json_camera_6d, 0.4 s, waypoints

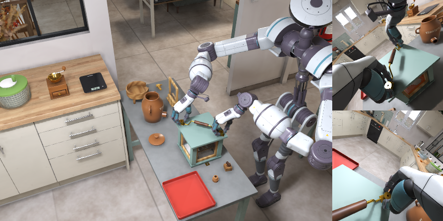R 94 59 1883, 2 75 66, -93 25 -26, 21, tips 21 37 153, 33 79 155, 9 78 154. L 318 118 1809, 0 75 66, 97 -16 18, 21, tips 23 -37 153, 35 -78 155, 8 -78 154. Base. Camera 1514, -1 -75 -66
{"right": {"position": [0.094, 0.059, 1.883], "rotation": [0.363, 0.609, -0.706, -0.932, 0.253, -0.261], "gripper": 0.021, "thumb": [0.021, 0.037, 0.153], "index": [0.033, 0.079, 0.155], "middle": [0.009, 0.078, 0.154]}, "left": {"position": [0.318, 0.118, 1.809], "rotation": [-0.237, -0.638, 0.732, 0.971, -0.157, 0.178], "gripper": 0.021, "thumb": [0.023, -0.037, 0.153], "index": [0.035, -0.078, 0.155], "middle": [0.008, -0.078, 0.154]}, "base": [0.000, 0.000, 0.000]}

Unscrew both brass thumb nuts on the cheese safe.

{"right": {"position": [0.094, 0.059, 1.884], "rotation": [0.792, 0.391, -0.468, -0.610, 0.534, -0.586], "gripper": 0.003, "thumb": [0.023, 0.057, 0.147], "index": [0.033, 0.069, 0.151], "middle": [0.008, 0.069, 0.150]}, "left": {"position": [0.319, 0.120, 1.808], "rotation": [0.300, -0.628, 0.718, 0.954, 0.190, -0.232], "gripper": 0.032, "thumb": [0.021, -0.030, 0.152], "index": [0.034, -0.086, 0.154], "middle": [0.008, -0.084, 0.154]}, "base": [0.000, 0.000, 0.000]}
